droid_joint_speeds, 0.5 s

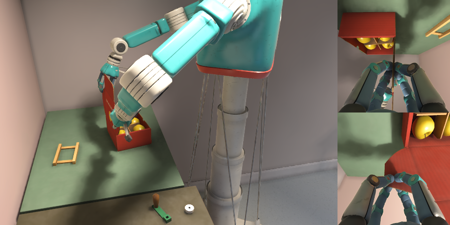R joints 68 1 -72 31 74 -47 -45, 591 39 195, 28 32 -90, 1 94 34, 4, tips 0 -8 123, 10 0 123, 0 9 124, -9 0 123. L joints 29 66 -75 107 4 -10 8, 407 244 171, 52 -56 -64, 22 81 -54, 2, tips 0 7 123, 8 0 123, 0 -8 123, -7 0 123. Torso joints 663. Base. Camera -114 1135 733, 29 -84 -46, -94 -33 0

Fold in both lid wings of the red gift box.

[-0.01, 0.05, -0.05, 0.13, -0.10, -0.01, 0.26, 1.00, 0.000, 0.000, 0.000, 0.000, 0.000, 0.000, 0.000, 0.000, 0.000, 0.000, 0.000, 0.000, -0.09, -0.02, 0.09, 0.05, -0.03, -0.10, 0.02, 1.00, 0.000, 0.000, 0.000, 0.000, 0.000, 0.000, 0.000, 0.000, 0.000, 0.000, 0.000, 0.000, 0.000, 0.000, 0.000, 0.000]
